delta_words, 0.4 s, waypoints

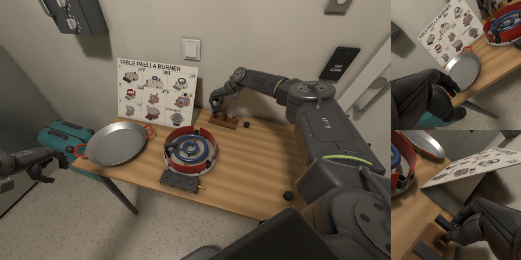R 103 470 617, -1 100 2, -92 -1 38, 7, tips 13 29 105, 18 48 106, 3 48 106, -8 34 56, -18 33 50. L -385 386 208, 0 100 0, -14 0 -99, 29, tips 10 -19 104, 18 -60 106, 3 -60 105, -8 -34 55, -18 -33 50. Base. Head -26 46. Camera 557, 0 72 70, 100 0 0

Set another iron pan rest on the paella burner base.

R left 2 up 48 near 3 close 7t500517493i499491497m501490495l500500500 L close 1t500500500m500500500r500500500l501500499 B500500500 E500500
